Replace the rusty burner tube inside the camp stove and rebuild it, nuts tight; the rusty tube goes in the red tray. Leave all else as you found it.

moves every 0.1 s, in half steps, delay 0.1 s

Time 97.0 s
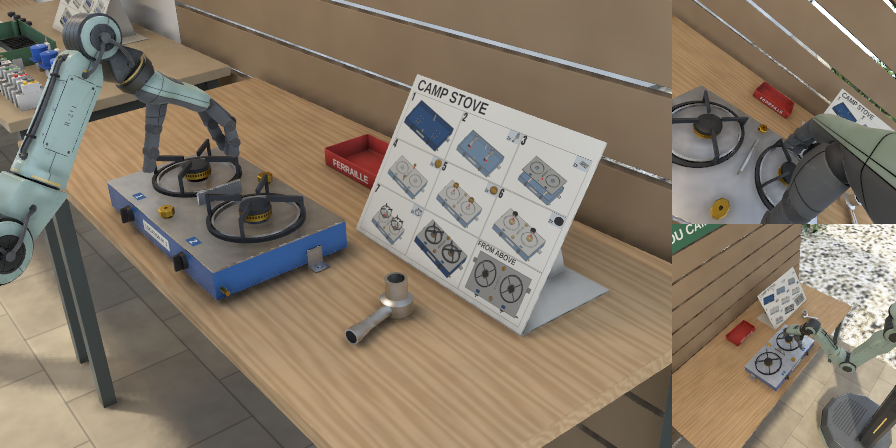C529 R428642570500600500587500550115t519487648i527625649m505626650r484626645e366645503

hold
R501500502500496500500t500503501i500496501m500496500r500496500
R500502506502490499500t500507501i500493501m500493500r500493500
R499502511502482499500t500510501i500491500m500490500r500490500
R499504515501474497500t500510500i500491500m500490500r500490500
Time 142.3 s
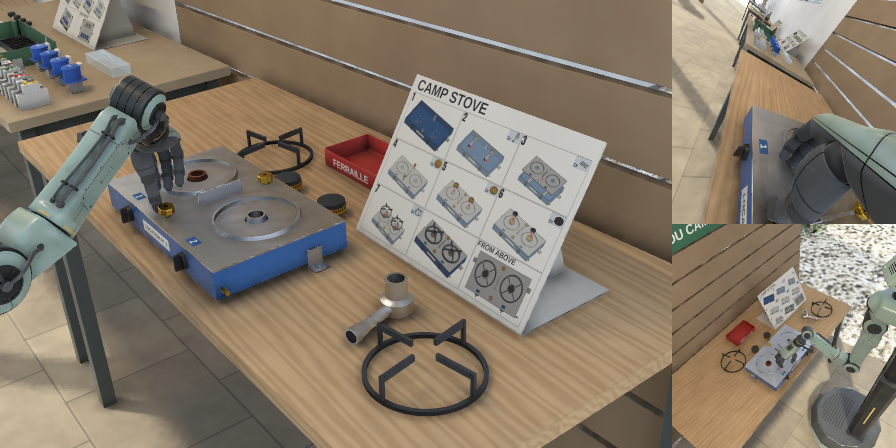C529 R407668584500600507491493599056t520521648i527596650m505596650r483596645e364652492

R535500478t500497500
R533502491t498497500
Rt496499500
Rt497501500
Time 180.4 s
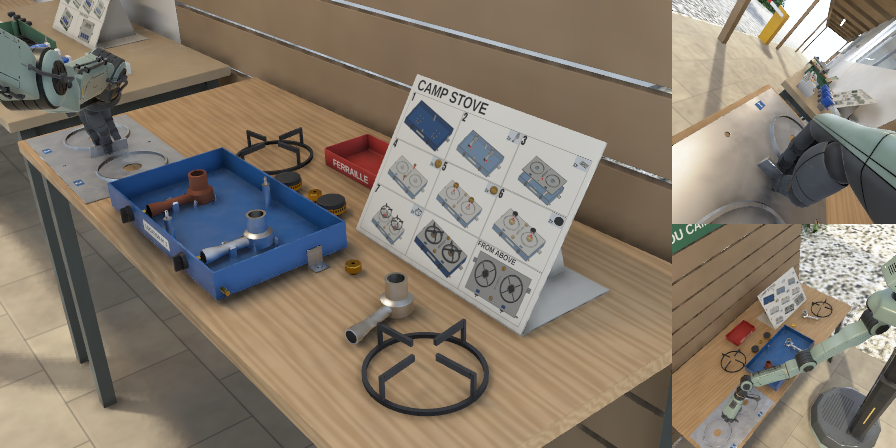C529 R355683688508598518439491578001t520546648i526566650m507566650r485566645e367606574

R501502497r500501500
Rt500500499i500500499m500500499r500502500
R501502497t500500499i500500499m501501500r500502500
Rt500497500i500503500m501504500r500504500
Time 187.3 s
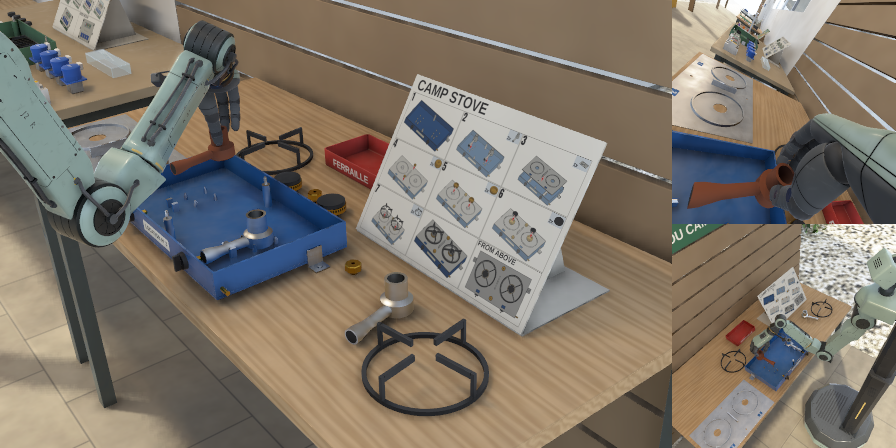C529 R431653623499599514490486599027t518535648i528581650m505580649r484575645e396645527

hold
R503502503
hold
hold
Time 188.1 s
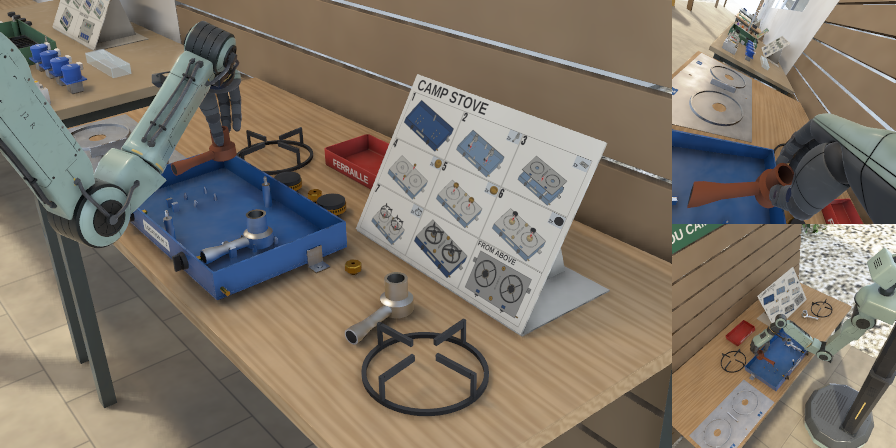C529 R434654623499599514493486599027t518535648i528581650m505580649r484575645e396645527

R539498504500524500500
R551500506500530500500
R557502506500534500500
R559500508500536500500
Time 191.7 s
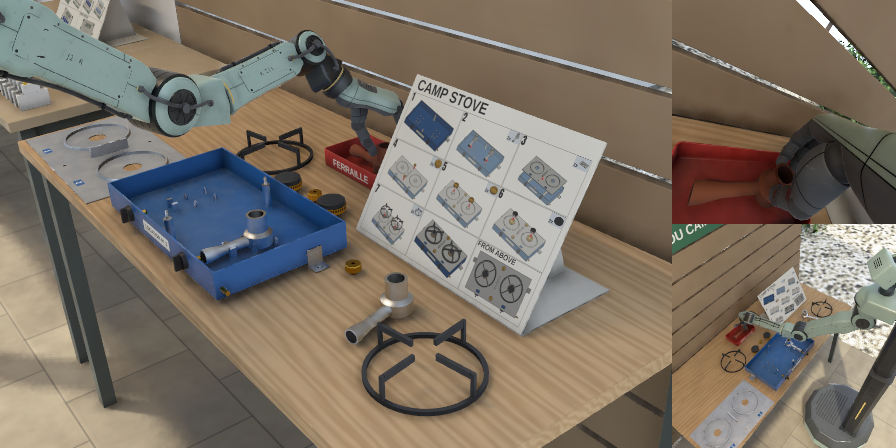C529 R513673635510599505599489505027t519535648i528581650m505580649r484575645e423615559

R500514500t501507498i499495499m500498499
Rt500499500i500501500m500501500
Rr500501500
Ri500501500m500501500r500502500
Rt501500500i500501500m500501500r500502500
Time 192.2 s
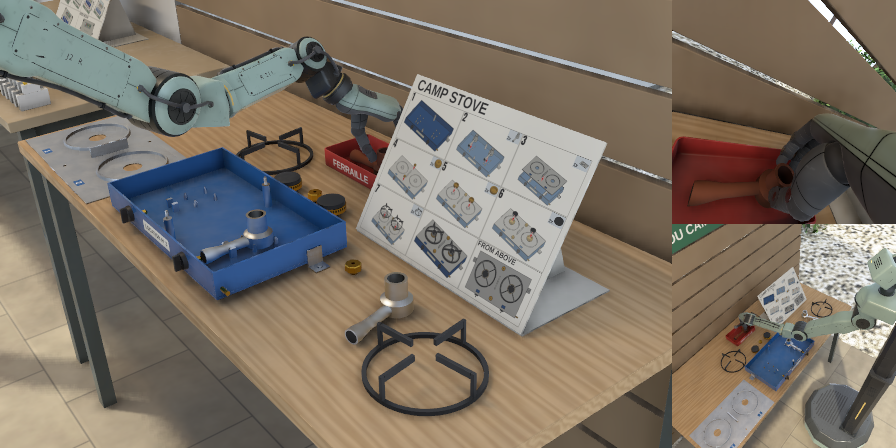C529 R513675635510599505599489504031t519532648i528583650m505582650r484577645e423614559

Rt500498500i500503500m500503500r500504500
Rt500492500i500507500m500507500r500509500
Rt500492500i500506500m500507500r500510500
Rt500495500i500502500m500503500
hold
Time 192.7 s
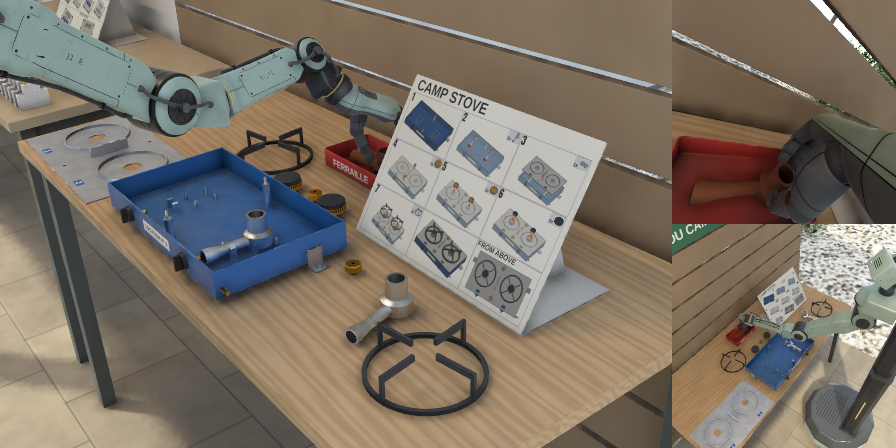C529 R513675635510599505599489505045t519525648i528589650m505589650r484587645e423614559

R499484498t500497500i499502500m501502500r500504500
R499462496r500504500
R494450487500496500500
R486448475500492500500i500501500m500501500
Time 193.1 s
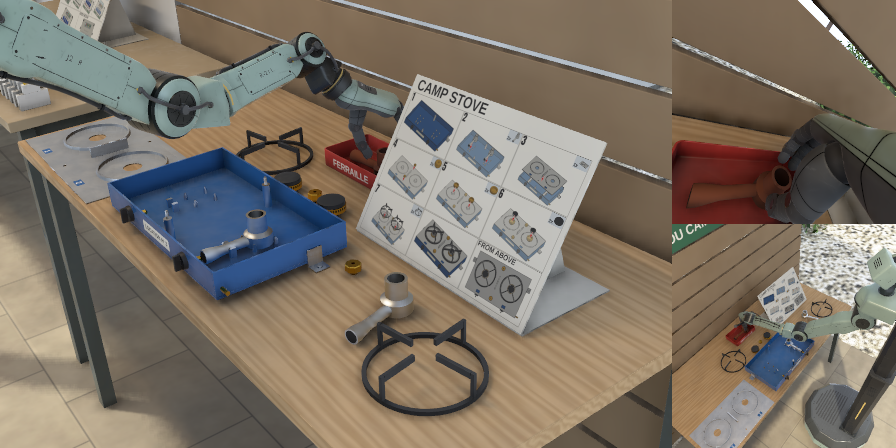C529 R513669634511599506599489505049t519522648i527591650m505590650r484591645e422617558

R480456460498486501500
R474470447498482501500
R470478440500480500500
R468480435500478500500
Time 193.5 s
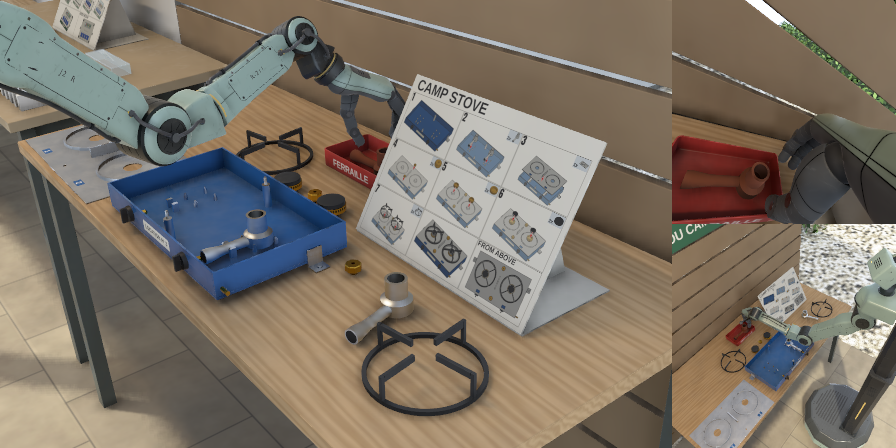C529 R508661625510599506598489516051t519522648i527591650m505591650r484592645e417628547

R463480428498476501500
R461480420498474501500
R457484415498470501500
R457492407498468501500
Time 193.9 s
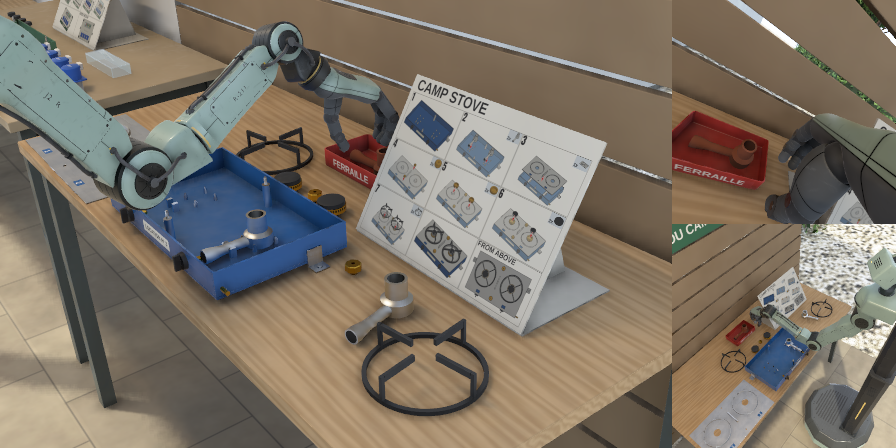C529 R500656608510599508593488535051t519522648i527591650m505591650r484592645e410639532

R459502402498468501500
R471508400498466501500
R498512399498464501500
R526512399498466501500
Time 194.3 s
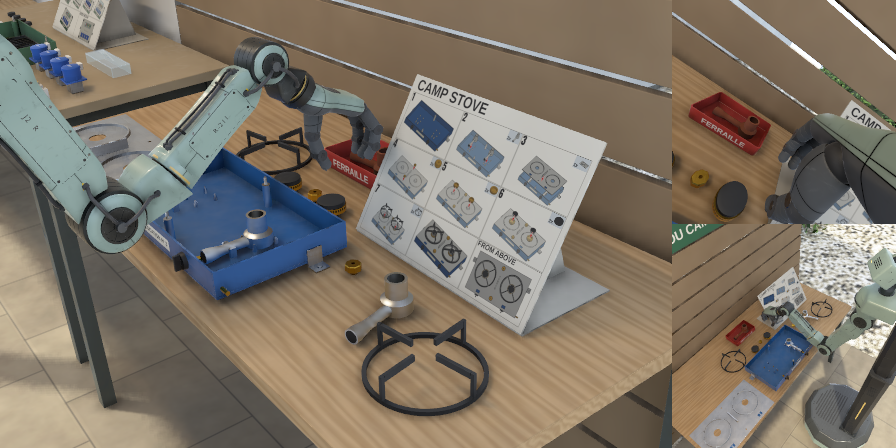C529 R492656587509599510581487557051t519522648i527591650m505591650r484592645e403646516

R543512401498468501500
R548512404500468500500
R551510405500468500500
R551510405500468500500
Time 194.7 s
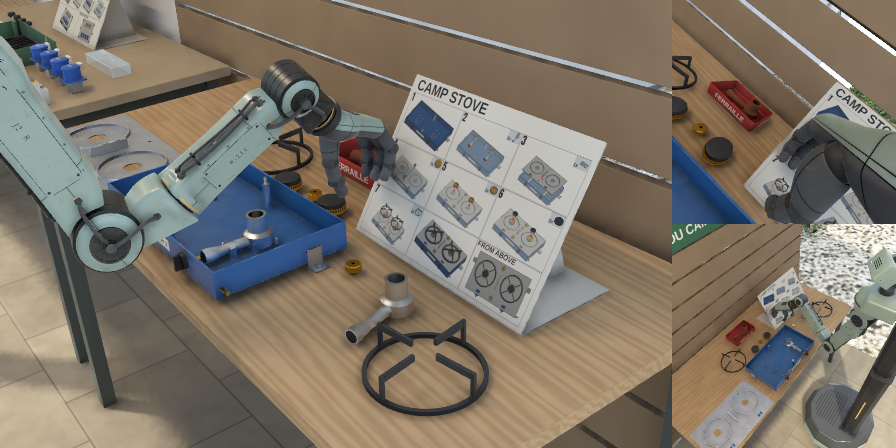C529 R501659565507599512563487576051t519522648i527591650m505591650r484592645e410645508

R551510407500468500500
R551510405497470499500
R551508405497470499500
R550508408499468498500
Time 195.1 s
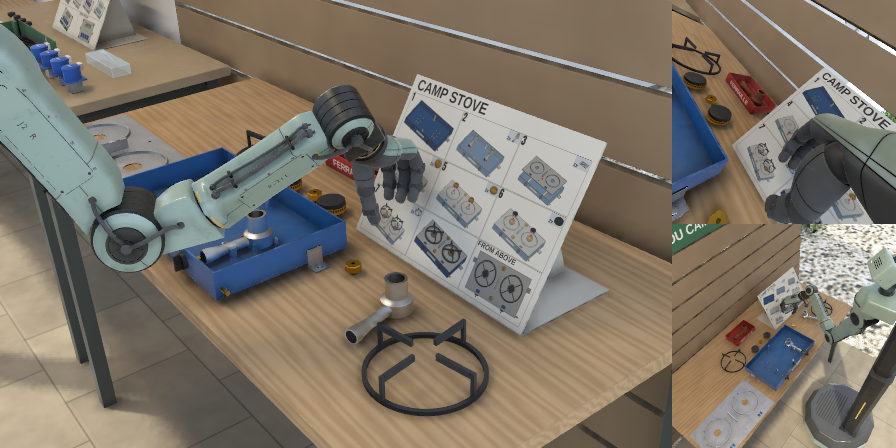C529 R512661544505599513543486589051t519522648i527591650m505591650r484592645e423639500

R547508413499470498500
R540508424500474500500
R530506444498482501500
R518502465497490499500
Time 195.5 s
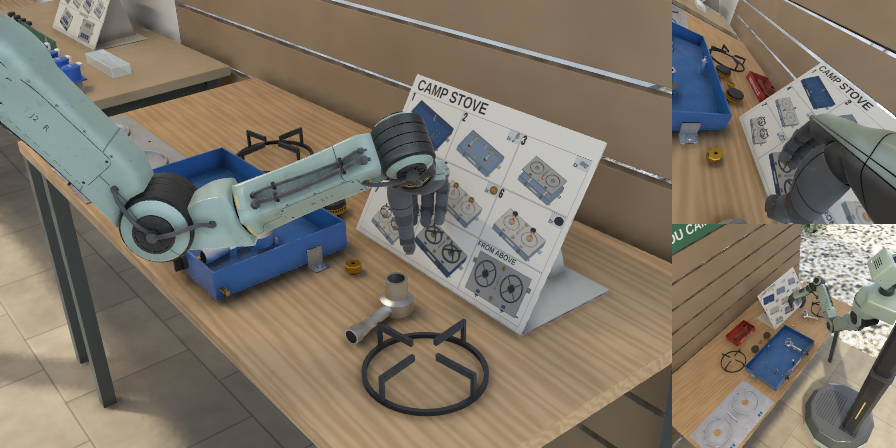C529 R522663526502599514522485596051t519522648i527591650m505591650r484592645e436630493

R508500485
hold
R500500500500500500500
hold
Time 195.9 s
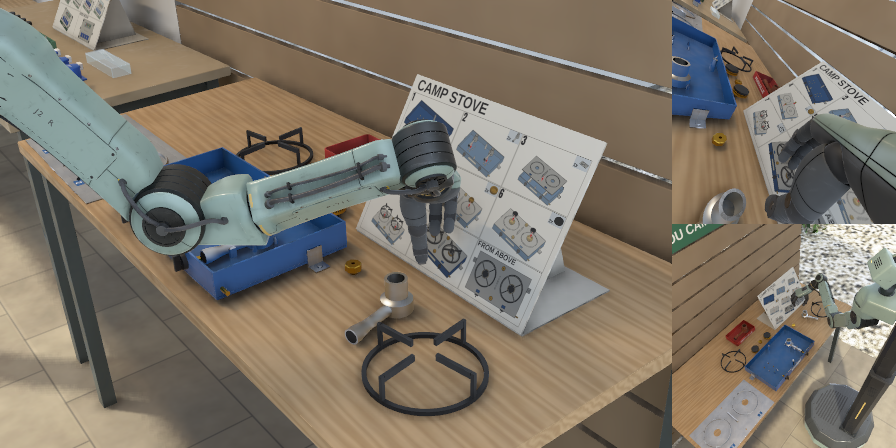C529 R523663523503599514519486597051t519522648i527591650m505591650r484592645e438629492

hold
B498500500
B489500500
R498500501 B476500500
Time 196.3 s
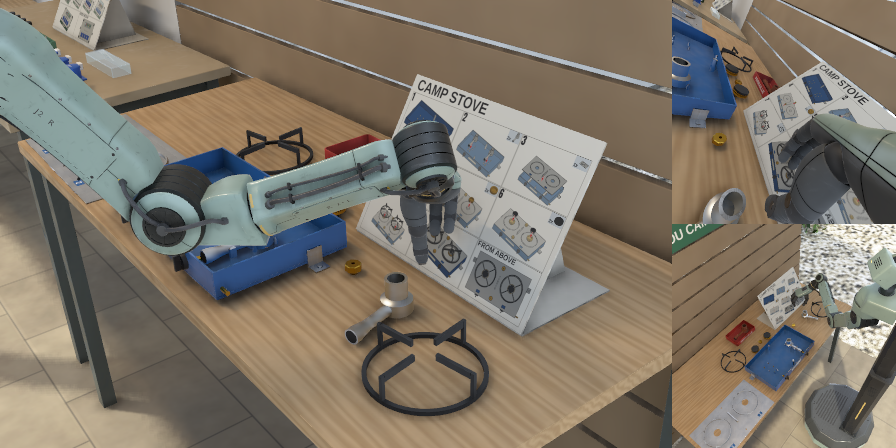C529 R523663522502599514519486597051t519522648i527591650m505591650r484592645e436629491

B468500500
B468500500
B477500500
hold
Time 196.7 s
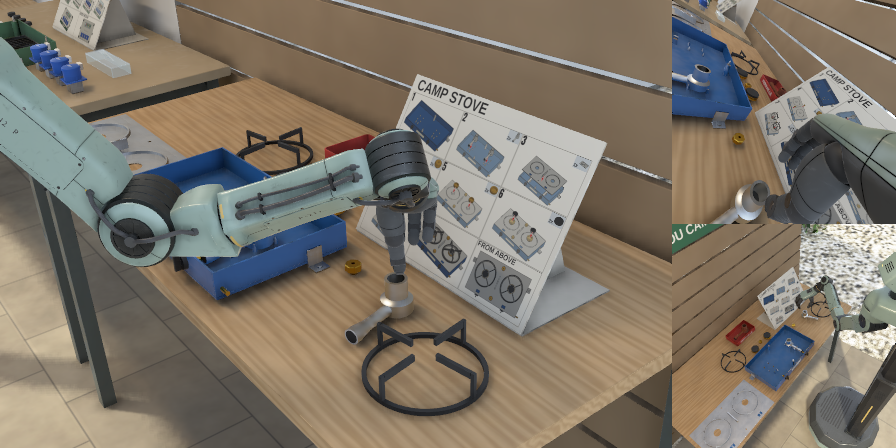C529 R512662514503599514519485597051t519522648i527591650m505591650r484592645e426629483

hold
hold
hold
hold
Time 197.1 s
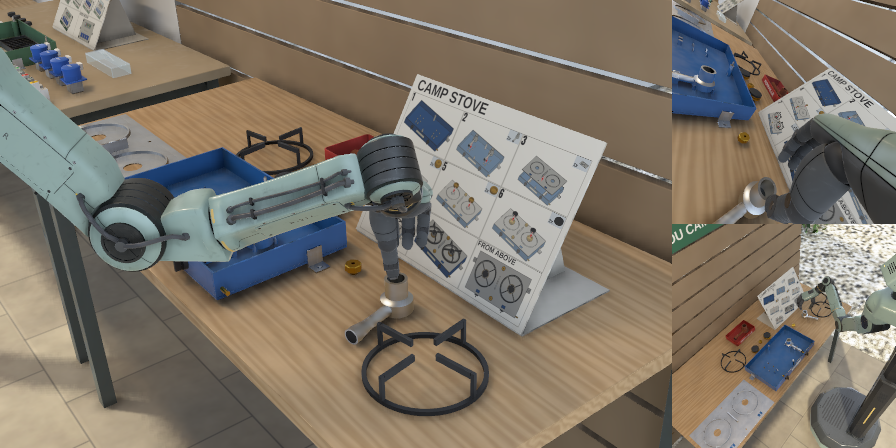C529 R512664514502599514519486597051t519522648i527591650m505591650r484592645e426629483

hold
hold
hold
hold
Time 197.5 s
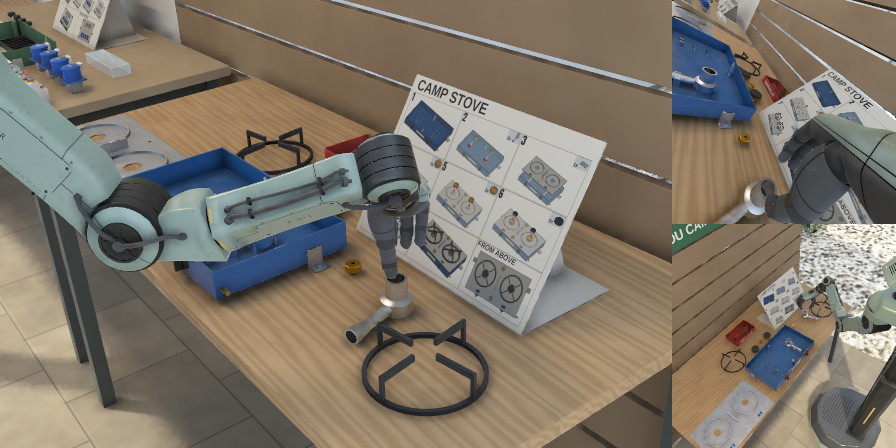C529 R512663514503599514519486597051t519522648i527591650m505591650r484592645e426629483

hold
R499516498
R500536500t500502500i500498500m500499500r500499500
R500544500t500505500i500494500m500495500r500495500
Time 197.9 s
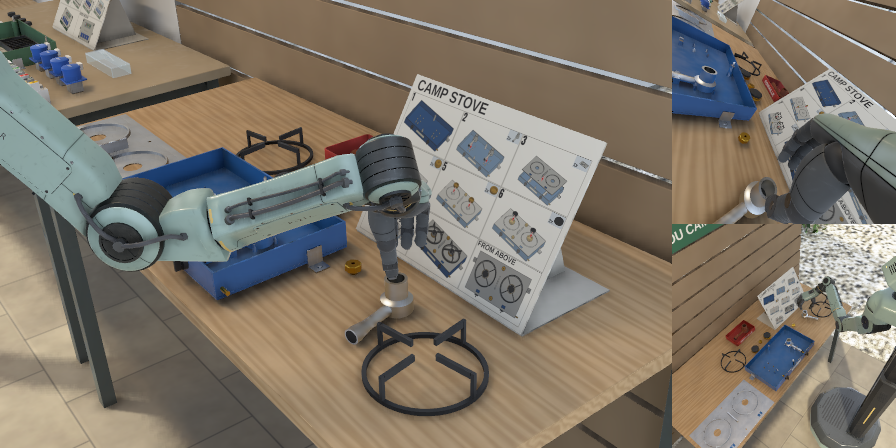C529 R512666514502599514519486597050t519522648i527591650m505591650r484592645e426629483

R500540500t500508500i500491500m500492500r500492500
R500534500t500510500i500490500m500490500r500490500
R500530500t500510500i500490500m500489500r500489500
R500518500t500509500i500499500m500489500r500489500
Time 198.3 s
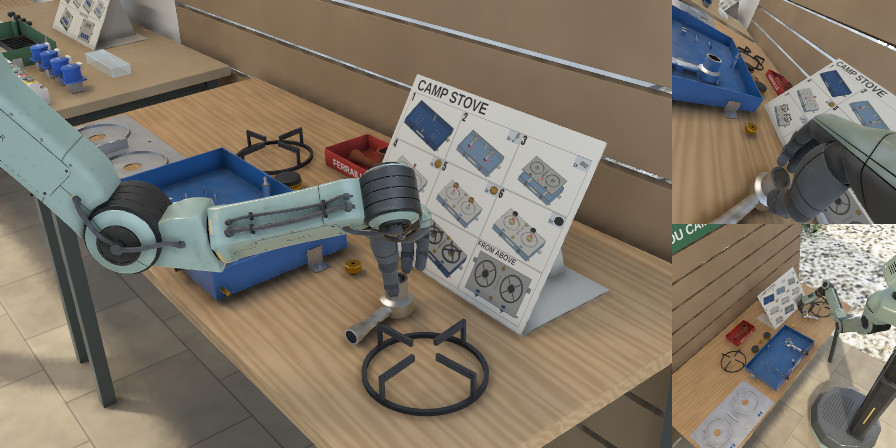C529 R512674514502599514519486597032t519531649i527582650m505581650r484582645e425630483

Rt501503499i500496499m500501500r500496500
R500504500t502515495i500489496m500499497
Rt503526491i500482494m500495496
Rt503528490i499481494m500493497
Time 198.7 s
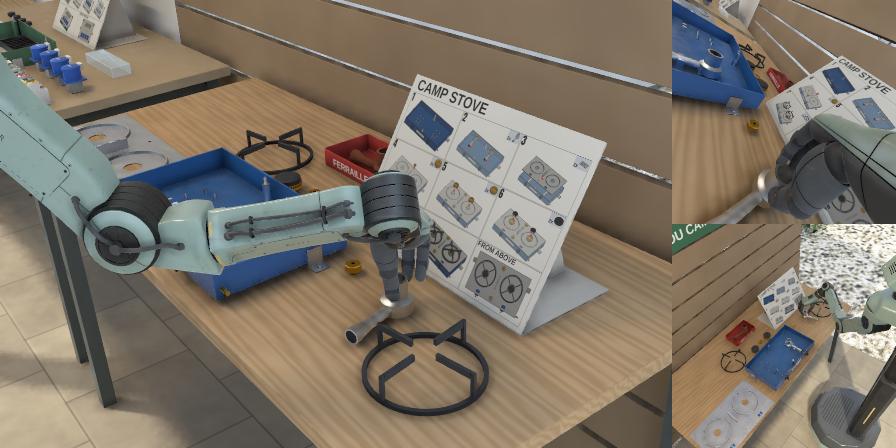C529 R512676514503599514519486597028t520533648i528581650m505580649r484576645e425630483

Rt503528491i499480494m501492498r500499500
R500498500i499479494
R500482500
R500460500r500499500
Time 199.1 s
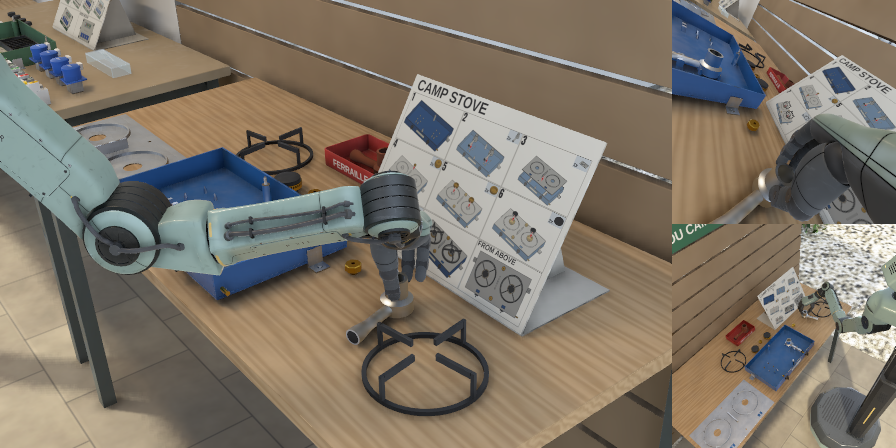C529 R512675514502599514519486597027t519534648i528580650m505579649r484575645e425630483

R500438500
R498430501
R500440500
R500458500
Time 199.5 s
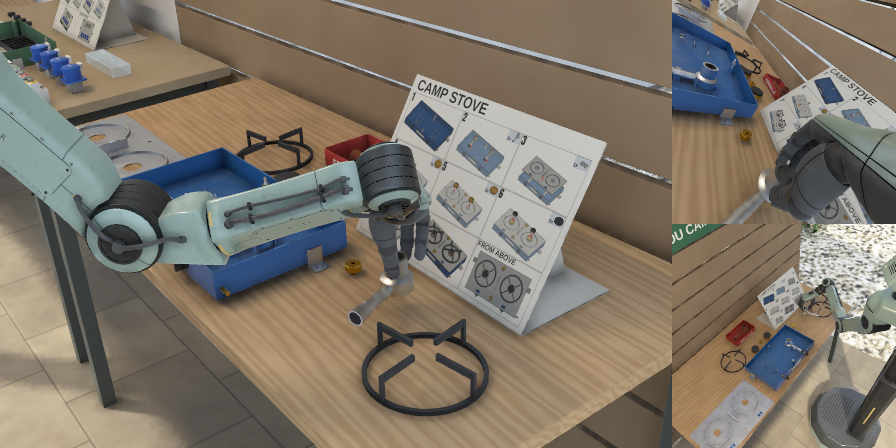C529 R512662514503599514519486597027t519534648i528580650m505579649r484574645e426629483

R500480500
R500494500
hold
hold
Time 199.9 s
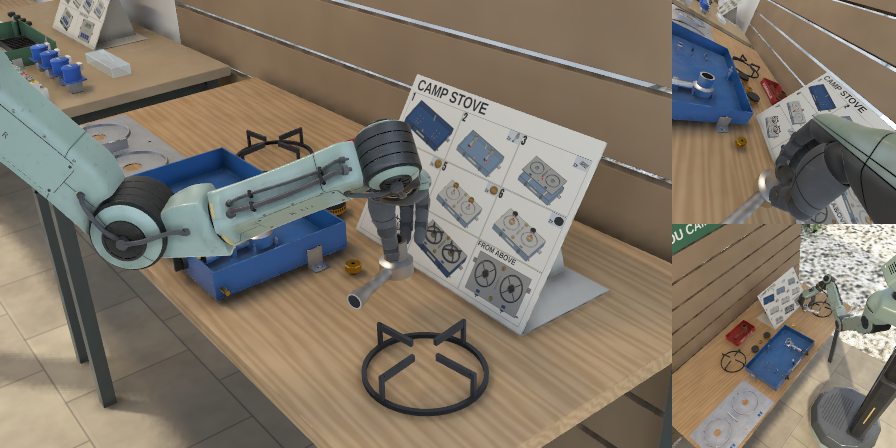C529 R512658514503599514519486597027t518534648i528580650m505579649r484574645e427628483

R496482506
R486466515498502501500
R464470539498504501500
R443486563499504503500t506528490
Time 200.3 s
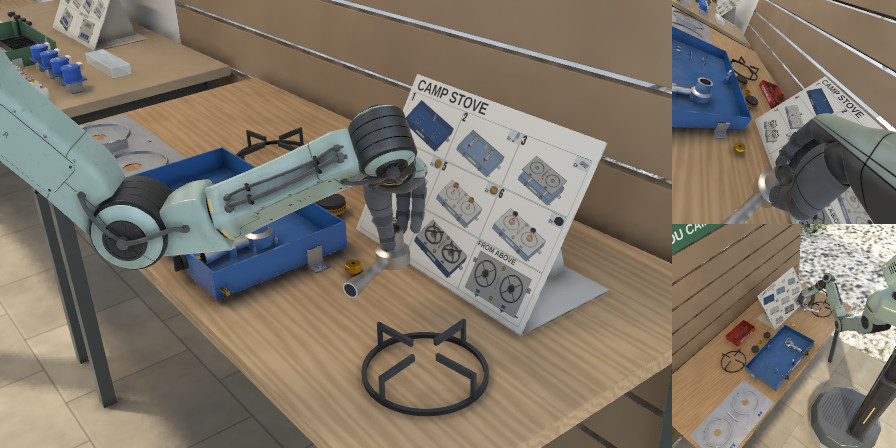C529 R508653518503599513520486597027t518534648i528580650m505579649r484574645e425630485

R432494575499506504500
R430494576499506504500
R430496576499506504500
R431496578500506506500
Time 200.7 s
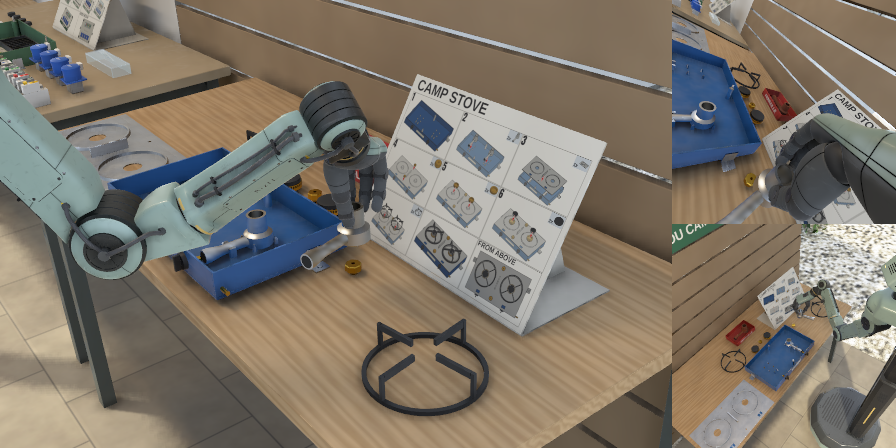C529 R493652535501599512525488596027t520534648i528580650m506579649r484574645e413638492

R429496578500506506500
R431496578499506504500
R431496578499506504500
R428494576499506504500
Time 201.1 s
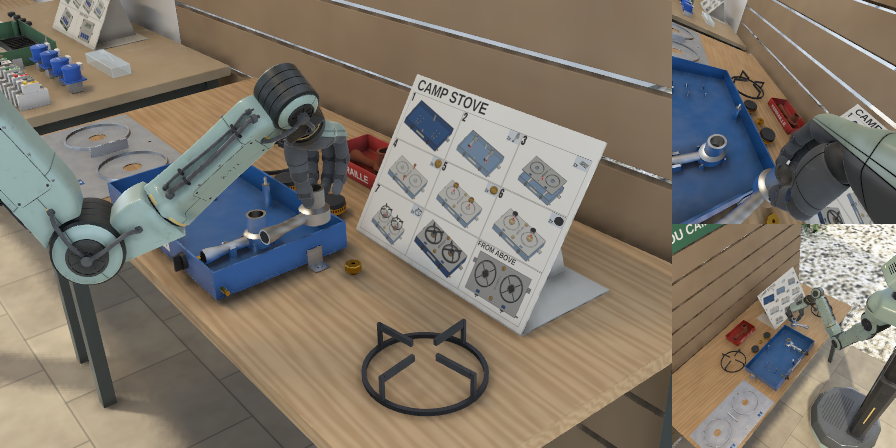C529 R477652552498599511531490595027t520534648i528580650m506579649r484574645e403643499

R428494576499506504500
R430496576499506504500
R431496578499506504500
R431496578499506504500
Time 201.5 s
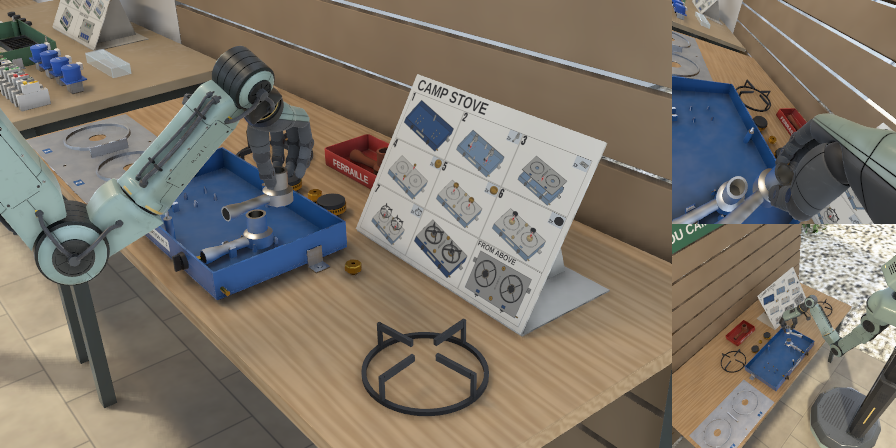C529 R461651570496599510536493593027t520534648i528580650m506579649r484574645e394646504

R431494578501506504500
R428494576502506506500
R428496576500506506500
R431496578499506504500
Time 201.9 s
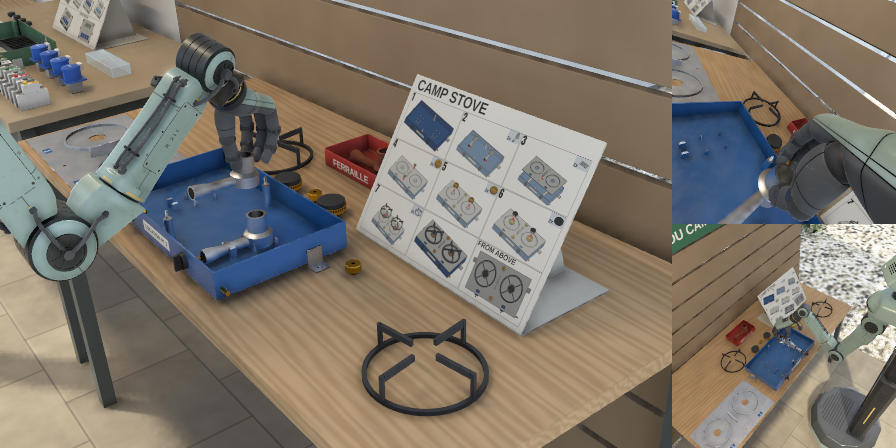C529 R445650587492599509541495591027t520534648i528580650m506579649r484574645e388647509

R431500578499506504500
R430506576501506504500
R432514573501506504500
R437520569501506504500
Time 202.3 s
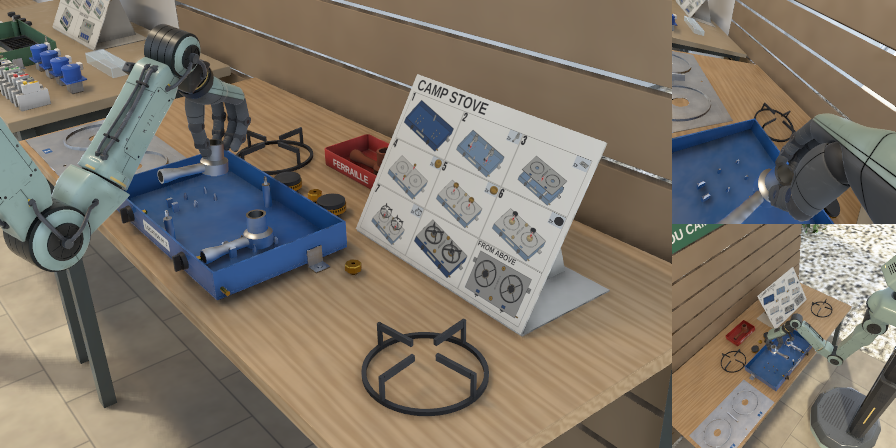C529 R430652604490599509545496589027t520534648i528580650m506579649r484574645e382646515

R452528554501504502500
R469536533501502502500
R483540518501502502500
R492542509
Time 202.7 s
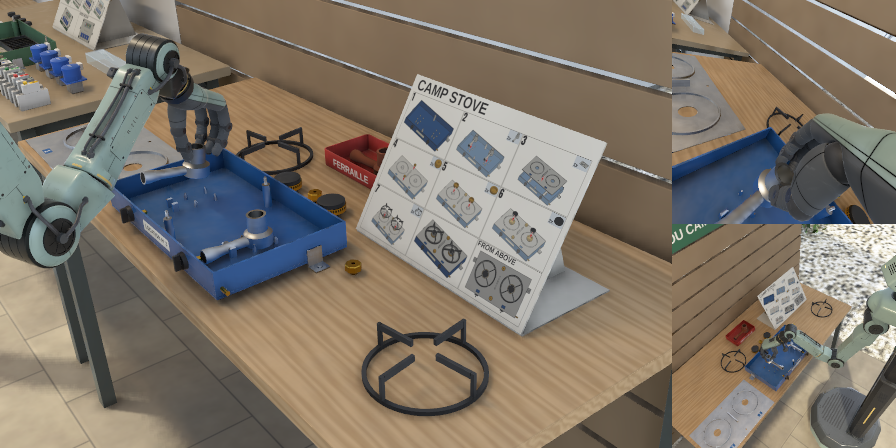C529 R422659613489599509548498588027t520534648i528580650m506579649r484574645e378647516

R496540501
R499532498
R502518499
hold
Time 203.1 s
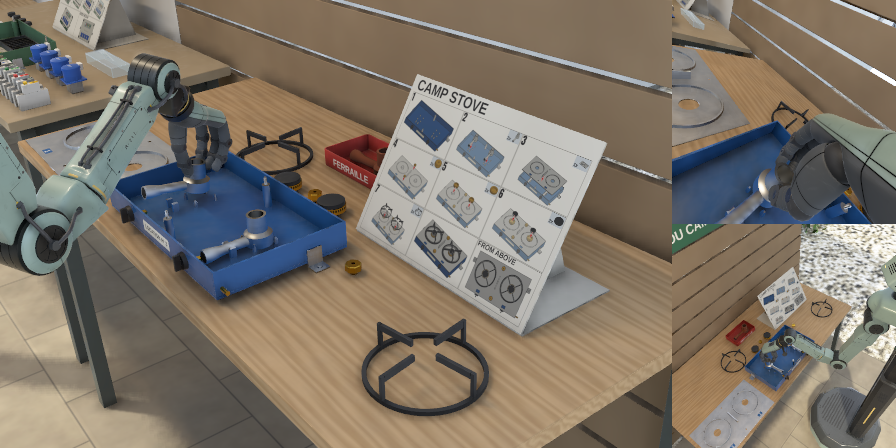C529 R421667613489599509548497588027t520534648i528580650m506579649r484574645e377648513

hold
hold
R500500500
R500502500500498500500
R499508498
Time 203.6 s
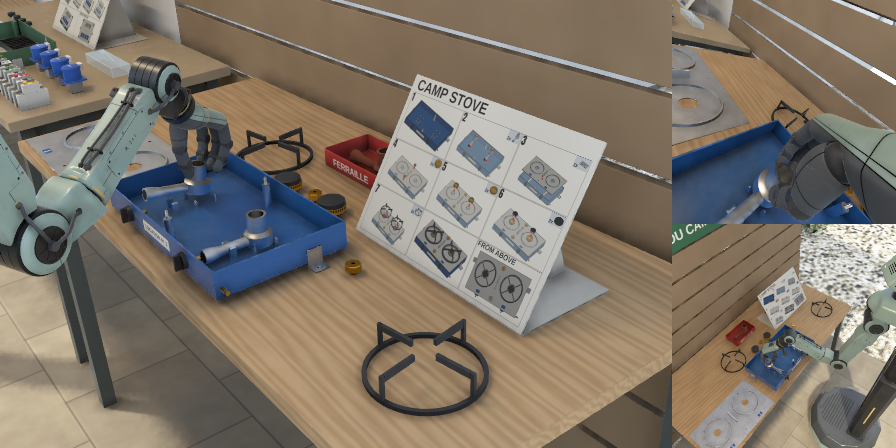C529 R421667613489599509547497588027t520534648i528580650m506579649r484574645e377648513

R499512498
R500514500
R500512500
R500512500
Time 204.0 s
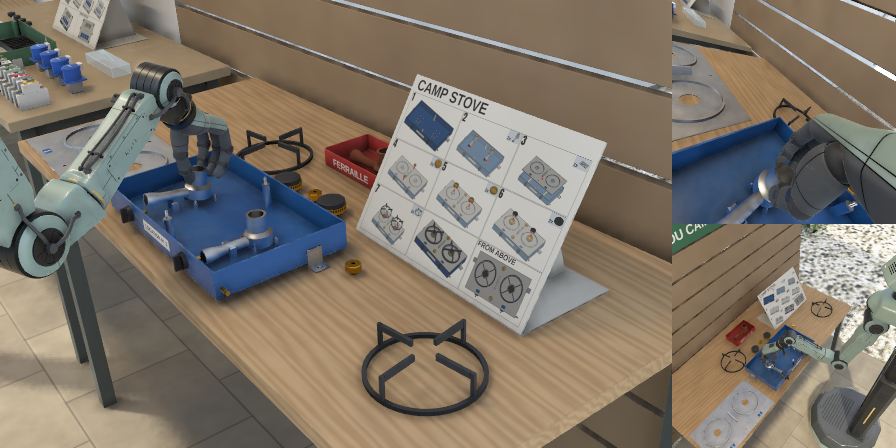C529 R421670613489599509547497588027t520534648i528580650m506579649r484574645e376648512

R500512500
R499510498
hold
hold
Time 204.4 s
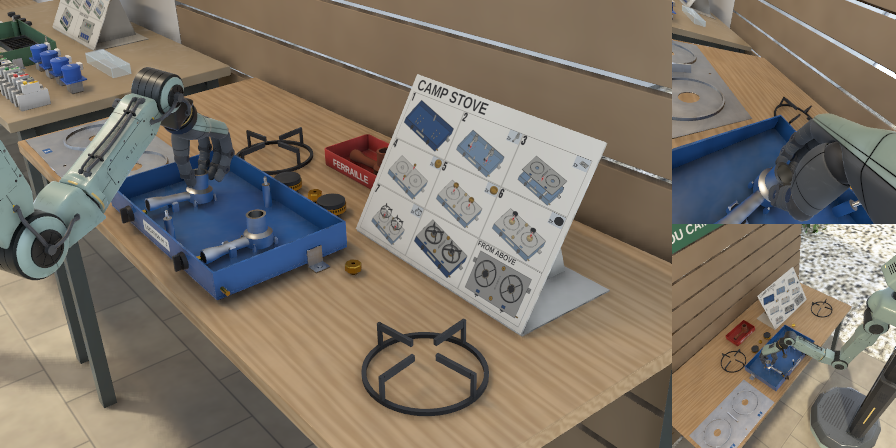C529 R421672614489599510547497588027t520534648i529580650m506579649r484574645e376648511

Rt505527491i498479493
Rt504521494i498484495m500494498
Rt501507499i499494499m500498500
R499504498t500500499i501500500m500501500
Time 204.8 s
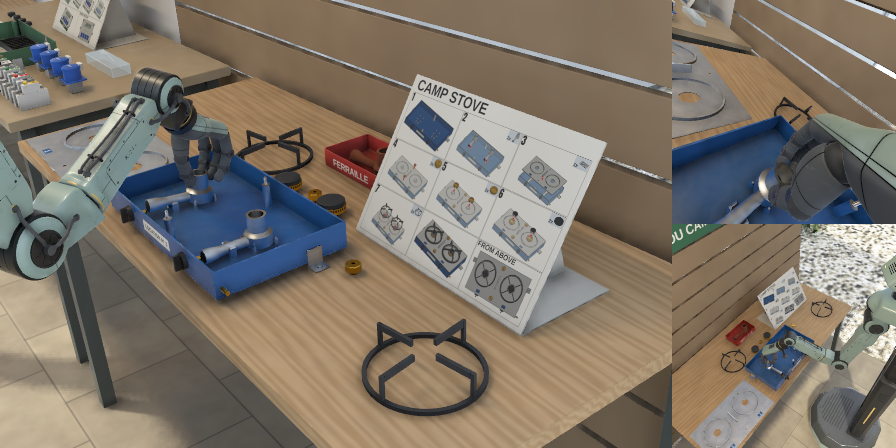C529 R421672614489599510547497588028t520533648i528580650m505578649r484574645e375649511

Rt500500499i501501500r500501500
Ri500501500m500502500r500502500
Rt500501500i500501500r500502500
R502496499t500498500i500503500m500503500r500504500
R500478500t500493500i499506499m500507500r500509500
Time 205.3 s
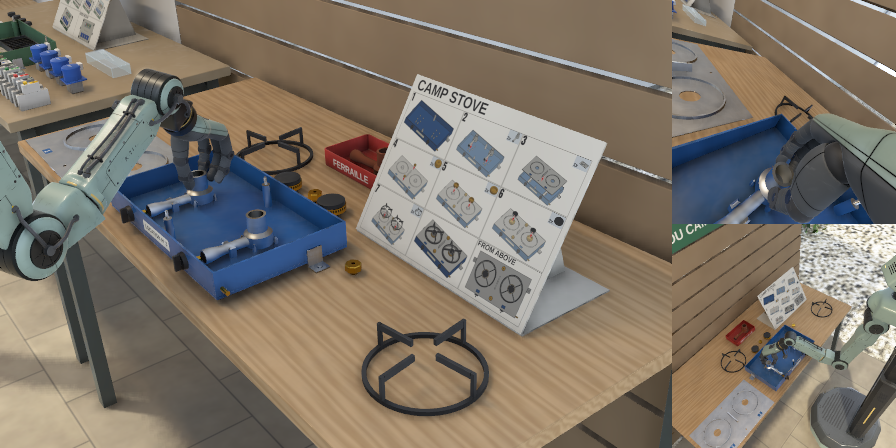C529 R421672613489599509547497588032t520531648i529583650m505581649r484576645e375649511

R497460503t500491500r500511500
R486454515499496498500t500495501i499503500
R473456532499488496500t500502501i499498501m500498501r500497500
R452474554498480494500t500506500i499494500m500496500r500495500
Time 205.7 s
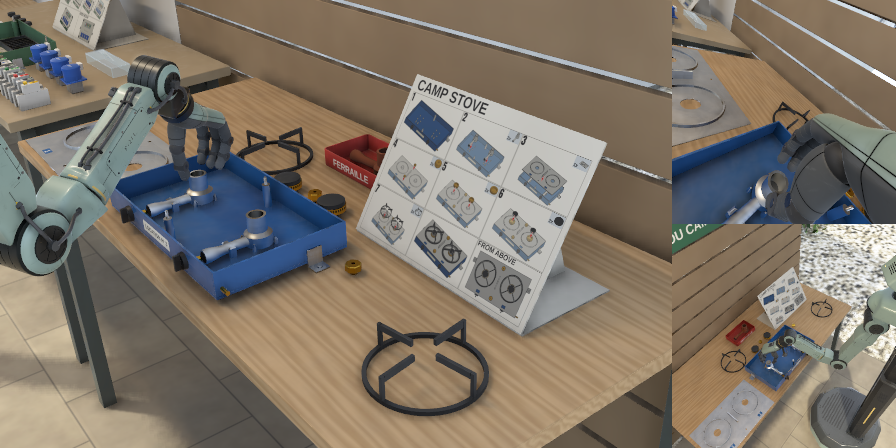C529 R419664616490599509545496589045t520524648i528589650m505587649r484587645e377647516

R439494571497476492500t500506500i500494500m500495500r500495500
R431506578499474490500t500505500i500494500m500495500r500496500
R428510576501472489500i500495500m500495500
R430512574501472491500t500503500m500497500
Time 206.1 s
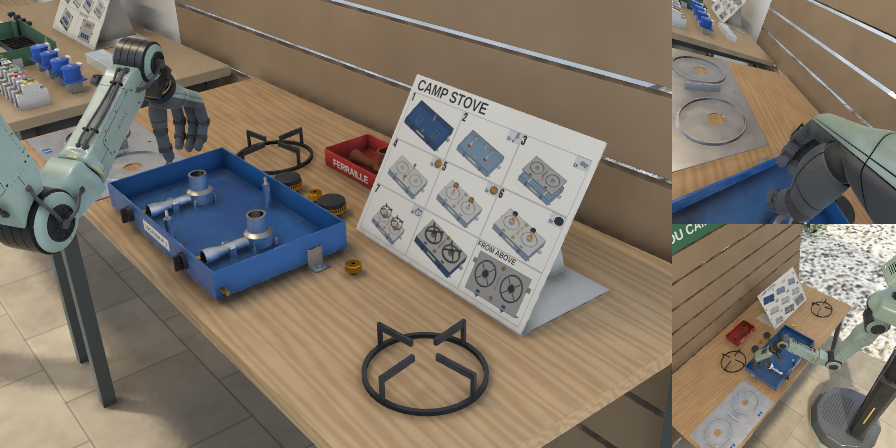C529 R406663631495600506527496596031t520531649i527581650m505581650r484580645e376644526

R430510576502472493500t500506499i500495499
R431512578504472492500t499500500i501500500
R431514578505474490500t499500500i500501500
R430514576506474492500
